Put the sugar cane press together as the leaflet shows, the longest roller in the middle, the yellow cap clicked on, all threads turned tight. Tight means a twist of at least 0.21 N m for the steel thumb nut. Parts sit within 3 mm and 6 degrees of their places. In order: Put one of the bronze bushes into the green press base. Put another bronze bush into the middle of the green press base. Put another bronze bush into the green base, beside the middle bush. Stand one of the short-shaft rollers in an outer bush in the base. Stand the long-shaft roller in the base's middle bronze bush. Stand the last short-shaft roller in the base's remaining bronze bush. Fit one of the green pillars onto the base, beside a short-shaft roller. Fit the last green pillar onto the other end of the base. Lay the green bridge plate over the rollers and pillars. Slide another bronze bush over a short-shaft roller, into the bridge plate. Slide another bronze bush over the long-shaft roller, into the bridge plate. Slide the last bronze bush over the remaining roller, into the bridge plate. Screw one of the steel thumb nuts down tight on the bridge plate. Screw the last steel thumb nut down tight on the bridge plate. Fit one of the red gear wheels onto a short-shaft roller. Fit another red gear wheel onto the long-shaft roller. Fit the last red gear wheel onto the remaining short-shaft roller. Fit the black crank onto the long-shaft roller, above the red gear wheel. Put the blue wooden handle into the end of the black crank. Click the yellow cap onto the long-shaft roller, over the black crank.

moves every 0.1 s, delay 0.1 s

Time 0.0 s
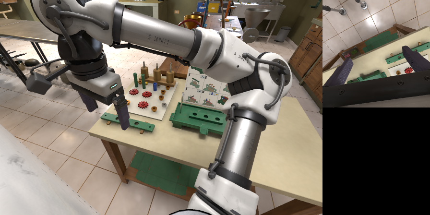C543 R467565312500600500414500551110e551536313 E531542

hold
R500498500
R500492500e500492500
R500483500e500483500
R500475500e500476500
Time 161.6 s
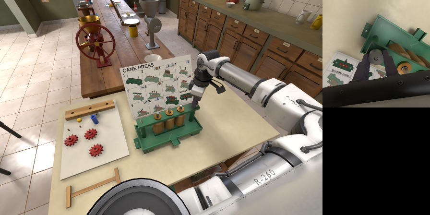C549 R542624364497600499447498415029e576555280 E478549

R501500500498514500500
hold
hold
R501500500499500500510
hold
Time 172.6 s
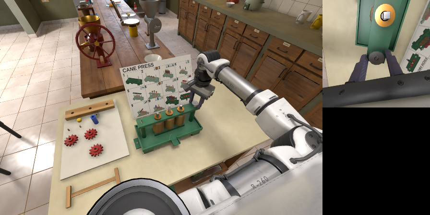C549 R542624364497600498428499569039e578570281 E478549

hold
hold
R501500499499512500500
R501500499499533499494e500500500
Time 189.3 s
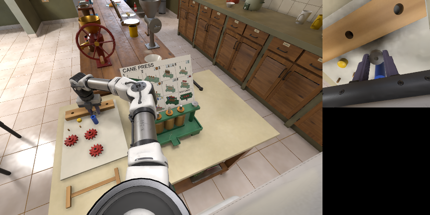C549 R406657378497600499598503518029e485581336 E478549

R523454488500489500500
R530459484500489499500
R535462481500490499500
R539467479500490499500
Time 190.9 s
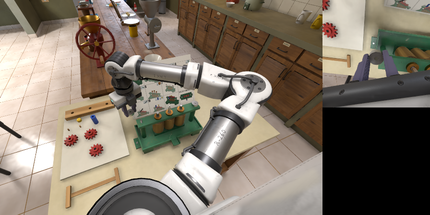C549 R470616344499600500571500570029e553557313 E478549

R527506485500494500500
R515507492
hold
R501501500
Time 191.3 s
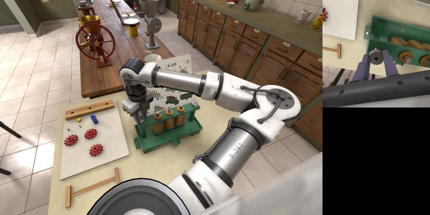C549 R480618338499600500566501575029e563559302 E478549

R500500500
hold
R499501501
R498502502
R497503502
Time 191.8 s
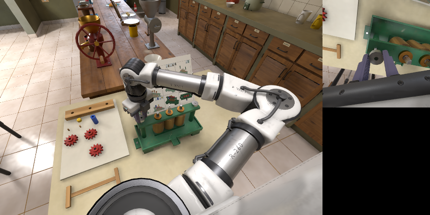C549 R480618339499600500566501575029e563560302 E478549

R498504501
R500500500
R500500500
hold
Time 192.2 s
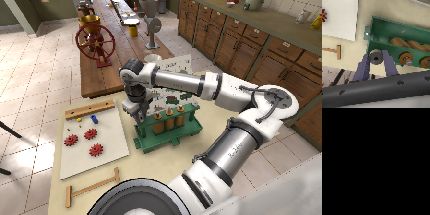C549 R480619339499600500566501575029e563560303 E478549

hold
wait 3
R499499500
R499498501
R500500501
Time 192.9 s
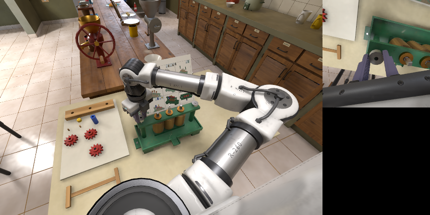C549 R479618339499600500566501575029e563560303 E478549

R501503500
R500505500
R500506500
R500499500
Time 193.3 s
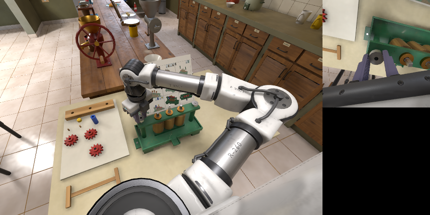C549 R479620339499600500566501575029e563560303 E478549

hold
hold
hold
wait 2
R500499500
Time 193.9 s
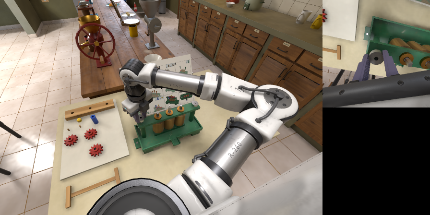C549 R479619339499600500566501575029e563560303 E478549

R500498500
hold
R500502500
R500505500
R500506500
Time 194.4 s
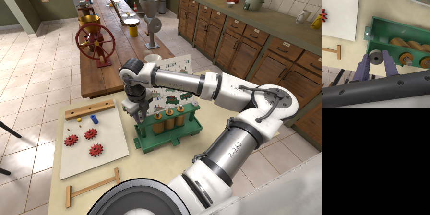C549 R479619339499600500566501575029e563560303 E478549

R500506500
R500506500
R501506500
R501505500
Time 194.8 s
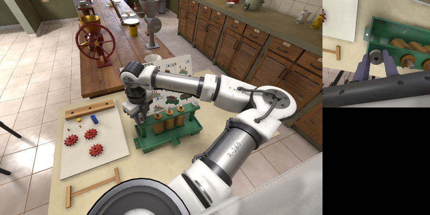C549 R479621339499600500566501575029e563561303 E478549

R500500500500500500500
hold
hold
R501500500
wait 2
R501500500500522499500
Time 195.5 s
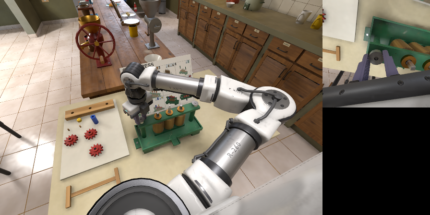C549 R479622339499600500566501575029e563561303 E478549

R501500501500544499500
R501500501500556499500
R501500500500557500500
R501500500500558500500e499490498
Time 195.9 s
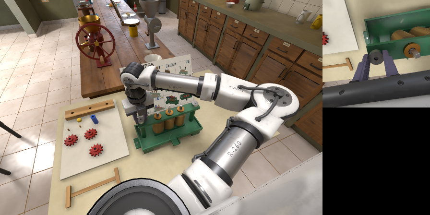C549 R479622339499600500594501535029e562558303 E478549

R501500500499558500500
R501500500499557500500
R501500500499557500500
R501500500499557500500
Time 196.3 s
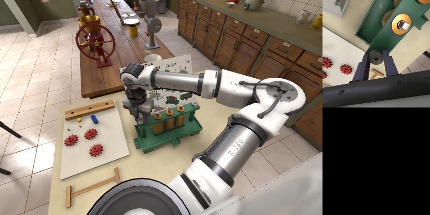C549 R480622339499600500590501457029e562554302 E478549

R501500500499557500500e498487497
R501500500500557500500
R501500500500554500500
R501500500500535500500
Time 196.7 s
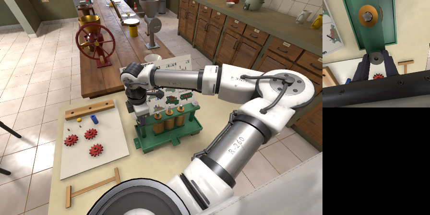C549 R480622339499600500532500405029e561548301 E478549

R501500500500514500500
hold
hold
R501500500500500500510
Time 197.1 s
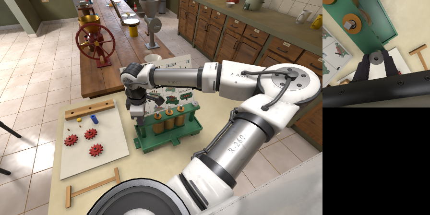C549 R480622339499600500501500400029e560545301 E478549

hold
hold
hold
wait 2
R499500500500496500500
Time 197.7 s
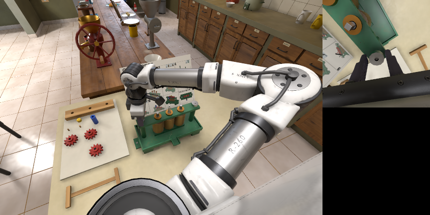C549 R480622339499600500501500400039e560545300 E478549

R499500500500478500500
R500500500500458500500e503515503
R500500500500447500500
R500500500500445500500
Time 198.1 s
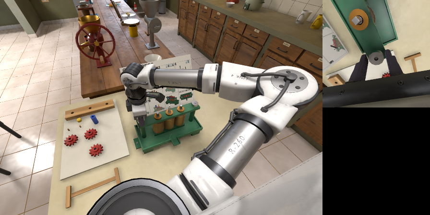C549 R480622339499600500530500405039e561547301 E478549

R500500501501444500500
R500500500501444500500
R500500500500444500500
R500500500500444499500
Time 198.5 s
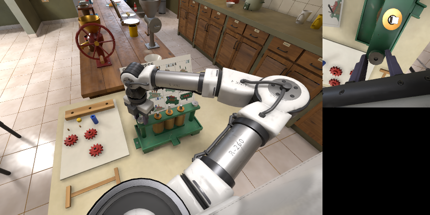C549 R480622339499600500588501453039e562553302 E478549

R499500500501444500500
R499500500501444500500
R500500500500444500500
R500500500500444500500
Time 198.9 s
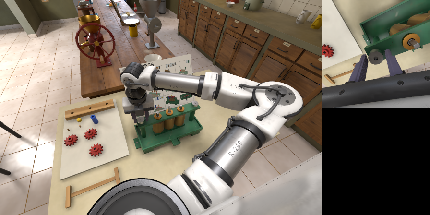C549 R480622339499600500596501530039e563557303 E478549

R500500500500444500500
R500500500501444500500
R500500500501445500500
R501500500500445500500
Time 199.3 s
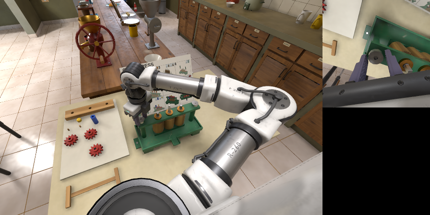C549 R480622339499600500546500589039e563562303 E478549

R500500500500444499500
R500501500500444499500
R500500500500444500500
R500500500500444500500
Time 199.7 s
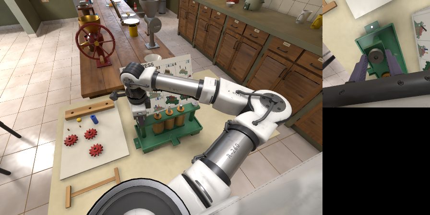C549 R480622339500600500470500596039e563565304 E478549

R500500500501444500500
R500500500500444500500e501511501
R500500500500444500500
R500500500500448500500
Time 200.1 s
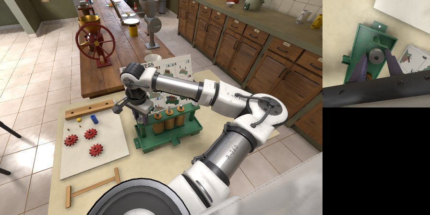C549 R480622339499600500411499546039e563569304 E478549

R500500500500466500500
R500500500
R500500500500498500500
hold
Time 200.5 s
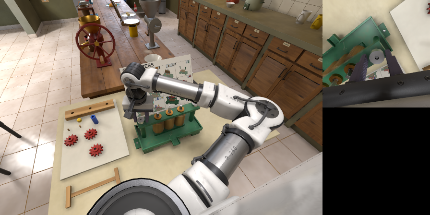C549 R480622339499600500400499498039e563571305 E478549

R500500500500500500485
hold
hold
hold
hold
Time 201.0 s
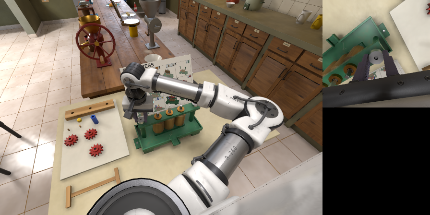C549 R479622339499600500400499498029e563571305 E478549

hold
R501500500500504499500
R501500500500522500500
R501500500500542500500
R501500500500554499500
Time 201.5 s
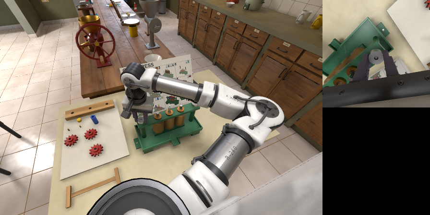C549 R479622339499600500402499517029e563570305 E478549

R501500500500556500500
R501500500500556500500e500495499
R501500500499556500500
R501500500499556500500
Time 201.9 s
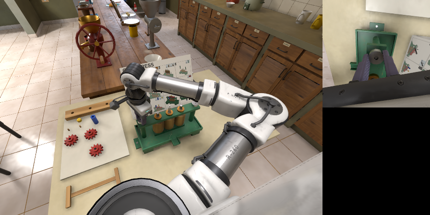C549 R480622339499600500442499582029e563567304 E478549

R501500500499556500500
R501500500500556500500
R501500500499556499500e499492500
R501500500499556499500
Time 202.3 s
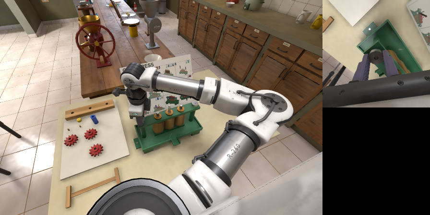C549 R480622339499600500517500599029e563564303 E478549

R501500500499556500500
R501500501500556500500
R501500501500556500500
R501500501499556500500e499491499
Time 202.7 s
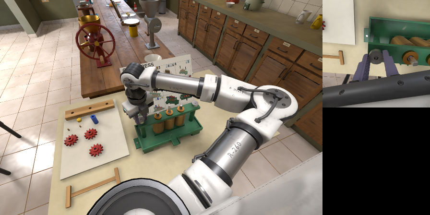C549 R480622339499600500582501558029e563560303 E478549

R501500501499556500500
R501500501499556500500
R501500501500556500500
R501500501500556500500e498490498
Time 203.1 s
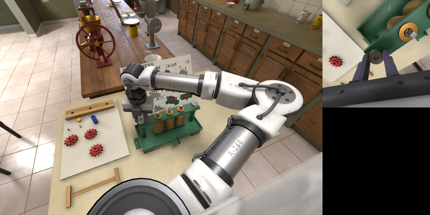C549 R479622339499600500599501483029e562556303 E478549

R501500501500556500500
R501500501500556500500
R501500501499556500500
R501500501499556500500e497487498
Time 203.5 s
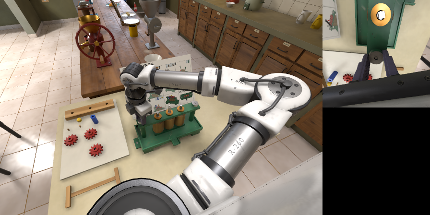C549 R479622339499600500558501418029e562551302 E478549

R501500501500552500500
R501500501500534499500
R501500500500514499500
R501500500500503500500
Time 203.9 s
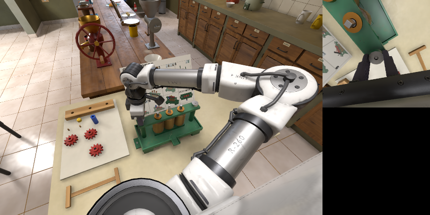C549 R479622339499600500502500400029e560546301 E478549

hold
hold
R501500500500499499510
hold
hold
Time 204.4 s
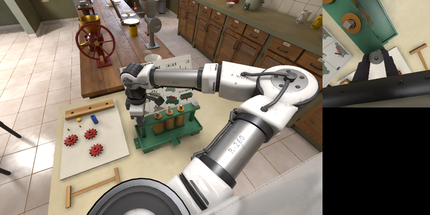C549 R479622339499600500501500400029e560546301 E478549

hold
R500500500500496500500
R500500500500478500500
R500500500500458500500
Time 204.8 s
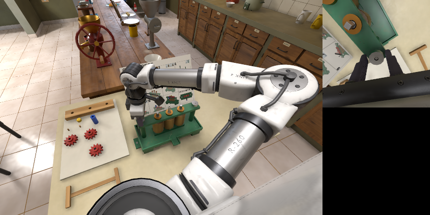C549 R480622339500600500503500400039e560546301 E478549

R500500500500447500500
R500500500500444500500
R500500501500444500500
R500500500500444500500e503516503
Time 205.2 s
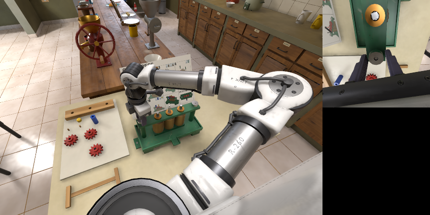C549 R480622339499600500564500423039e561550302 E478549

R500500500501444500500
R500501500501444500500
R500500500500444500500
R500500500500444500500
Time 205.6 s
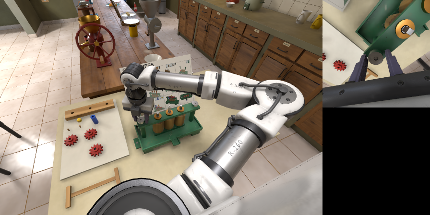C549 R480622339499600500600501491039e562556303 E478549

R500500500500445500500
R500500500501445500500
R500500500501444500500
R500500500500444500500
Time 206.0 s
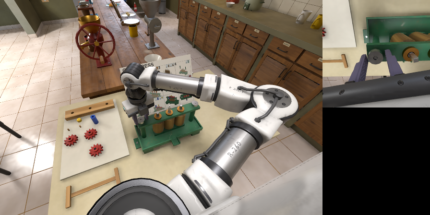C549 R480622339499600500577501564039e563560303 E478549

R500500500500444500500
R500500500500444500500
R500500500500444500500
R500500500501444500500
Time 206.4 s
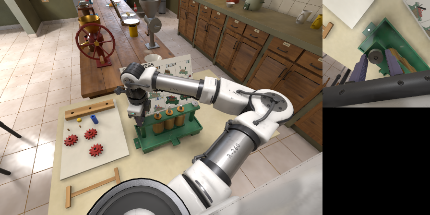C549 R480622339499600500509500600039e563564304 E478549

R500500500501444500500
R500500500500444500500
R500500500500445499500
R500500500500445500500e499511502
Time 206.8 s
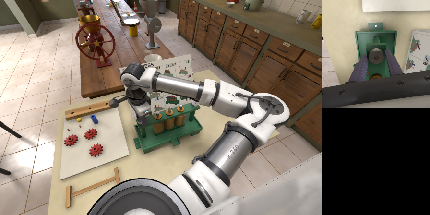C549 R480622339499600500436499577039e563567304 E478549

R500500500500444500500
R500500500500447500500
R500501500501466500500
R500500500500486500500
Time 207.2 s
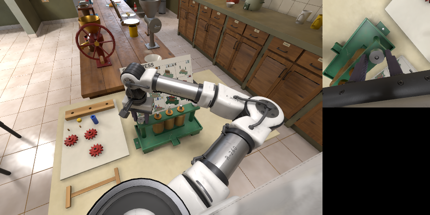C549 R480622339499600500401499511039e563571305 E478549

hold
R500500500
R500501500500501500485
R500500500
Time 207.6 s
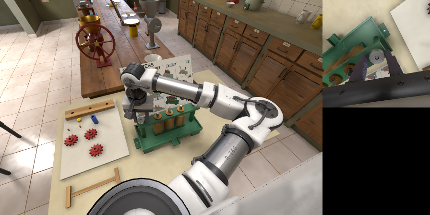C549 R480622339499600500400499498039e563571305 E478549

hold
hold
hold
hold
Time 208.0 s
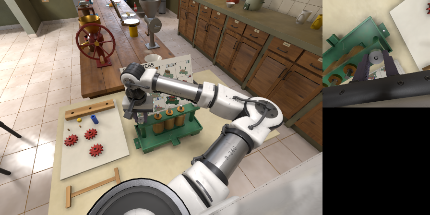C549 R480622339499600500400499499029e563571305 E478549

R501500500500503500494
R501500500500522500500
R501500500500542499500
R501500500500554500500
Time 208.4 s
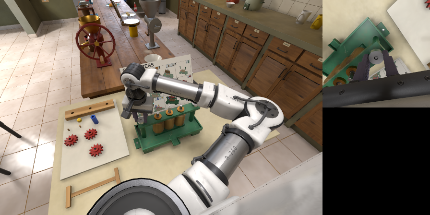C549 R479622339499600500402499518029e563571305 E478549

R501500500500556500500
R501500500500556500500
R501500500499556500500e500494499
R501500500499556500500
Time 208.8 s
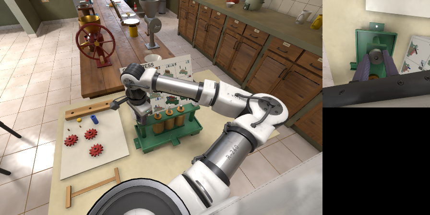C549 R480622339499600500442499582029e563567304 E478549

R501500500499556500500
R501500500500556500500e500494499
R501500500500556500500
R501500500499556500500
